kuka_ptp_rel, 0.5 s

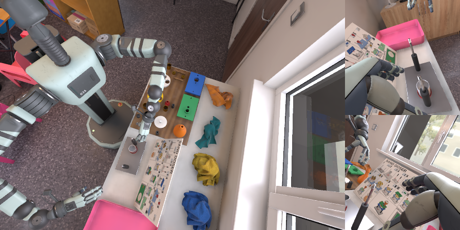R joints 128 75 17 84 -25 -59 -66, 471 -350 976, 2 67 -74, 66 55 51, 81, tips 13 -10 103, 18 89 104, 3 90 105, -11 90 102. L joints 103 34 73 104 35 -14 -50, 450 -10 959, -38 -28 -88, -66 75 5, 81, tips 13 9 104, 18 -84 106, 3 -87 105, -10 -88 102. Torso joints 725. Base. Camera 672 -111 1829, -14 33 -93, 79 60 10

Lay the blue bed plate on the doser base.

R: PTP_REL {A1 -1.16, A2 0.02, A3 0.75, A4 -0.41, A5 -0.46, A6 -0.15, A7 0.09}
L: PTP_REL {A1 1.41, A2 15.20, A3 -4.12, A4 4.35, A5 5.06, A6 3.68, A7 -3.19}
SET_torso({t1 1.9})
